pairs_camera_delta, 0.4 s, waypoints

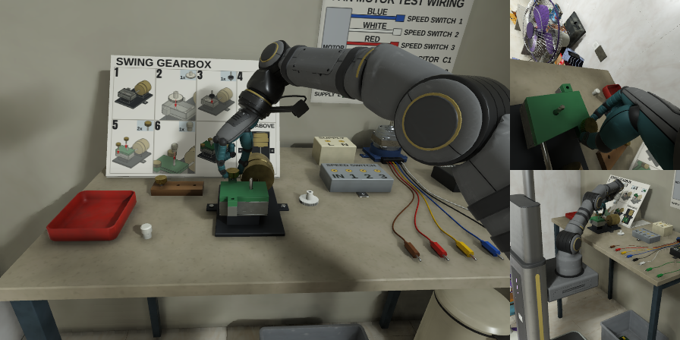R -43 2 551, -4 90 43, -83 20 -51, 11, tips 12 23 104, 13 54 105, 6 38 52. Base. Camera 1179, 4 -90 -42

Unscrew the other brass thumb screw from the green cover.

position x=+1 y=-1 z=+0 rotation rx=-0.2 ry=+4.2 rz=+1.8 grip=+2 thumb thumb_x=+0 thumb_y=-1 thumb_z=+0 index index_x=+0 index_y=+1 index_z=+0 middle middle_x=+0 middle_y=+0 middle_z=+0 | base forward=+0 left=+0 turn_left=+0.0
